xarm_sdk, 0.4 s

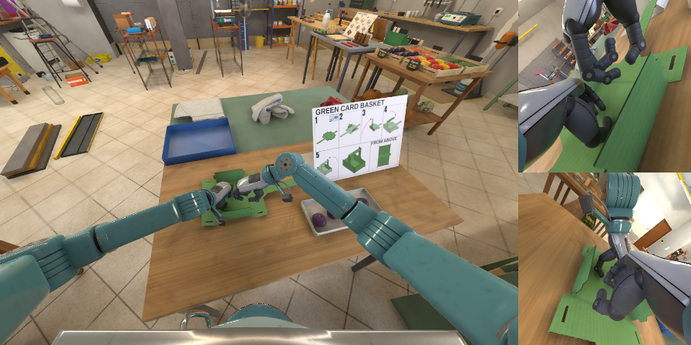R 474 48 865, 1 17 -99, 3 98 17, 6, tips 17 32 106, 18 63 108, 6 43 74. L 500 122 820, 16 -5 -98, -93 32 -17, 7, tips 17 -31 106, 18 -63 108, 6 -44 74. Base. Head 0 48. Camera 136 0 1390, 67 0 -74, 0 -100 0
right.set_servo_cartesian([474.1, 48.3, 864.7, 170.1, 0.1, 178.1])
right.set_gripper_position(56)
right.move_thumb(17.5, 31.7, 106.1)
right.move_index(17.8, 62.8, 107.6)
right.move_middle(6.0, 43.1, 74.3)
left.set_servo_cartesian([499.7, 122.4, 819.9, -170.0, 0.2, -109.1])
left.set_gripper_position(61)
left.move_thumb(17.4, -31.4, 106.1)
left.move_index(17.9, -63.1, 107.8)
left.move_middle(6.1, -43.6, 73.9)
base.move(0.0, 0.0, 0.0)
head.move(0.1, 48.1)

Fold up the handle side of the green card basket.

right.set_servo_cartesian([481.7, 8.8, 848.0, 167.2, 0.0, 177.2])
right.set_gripper_position(126)
right.move_thumb(17.5, 25.7, 107.1)
right.move_index(17.8, 67.8, 107.6)
right.move_middle(5.7, 43.5, 73.8)
left.set_servo_cartesian([498.5, 122.2, 810.2, -170.1, 0.1, -109.0])
left.set_gripper_position(112)
left.move_thumb(20.4, -25.7, 110.3)
left.move_index(17.4, -62.2, 107.7)
left.move_middle(5.3, -43.7, 74.2)
head.move(0.1, 48.0)
